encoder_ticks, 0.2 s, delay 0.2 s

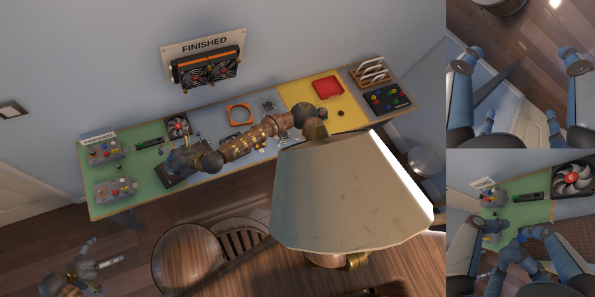R joints 10 70 -98 123 -151 74 65, 499 275 991, 43 54 -72, -45 -56 -70, 0, tips 0 -45 179, 17 1 179, 0 -26 113, -18 1 179. L joints -29 -44 79 106 57 -93 -40, 168 680 733, 18 -17 -97, -98 -6 -17, 195, tips 0 110 179, 110 0 179, 0 -110 179, -110 0 179. Torso joints 359. Base. Camera 75 211 2048, 37 -15 -92, -23 -97 7
2167,2839,938,3444,332,2892,2790,0,0,-45,179,17,1,179,0,-26,113,-18,1,179,1722,1549,2952,3250,2698,989,1598,195,0,110,179,110,0,179,0,-110,179,-110,0,179,359,0,0,2048

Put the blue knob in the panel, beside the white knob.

2015,2833,983,3314,325,2890,2804,0,0,-45,179,11,0,176,0,-26,113,-11,1,176,1723,1549,2951,3251,2699,989,1598,195,0,110,179,110,0,179,0,-110,179,-110,0,179,360,0,0,2048
